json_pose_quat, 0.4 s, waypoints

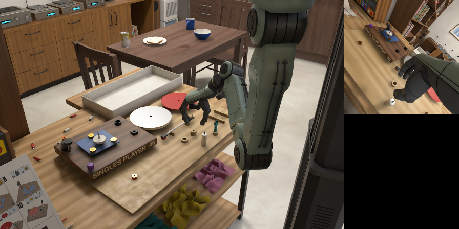R 345 -289 148, 1 0 -100, 100 -5 1, 44, tips 19 24 148, 30 87 150, 8 88 150, -14 48 80. Base. Camera 56 831 869, 28 -81 -52, -94 -33 0
{"arm": {"position": [0.345, -0.289, 0.148], "rotation": [0.005, 0.726, 0.688, 0.006], "gripper": 0.044, "thumb": [0.019, 0.024, 0.148], "index": [0.030, 0.087, 0.150], "middle": [0.008, 0.088, 0.150], "ring": [-0.014, 0.048, 0.080]}, "base": [0.000, 0.000, 0.000]}

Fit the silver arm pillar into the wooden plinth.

{"arm": {"position": [0.306, -0.312, 0.119], "rotation": [0.000, 0.741, 0.672, -0.001]}}
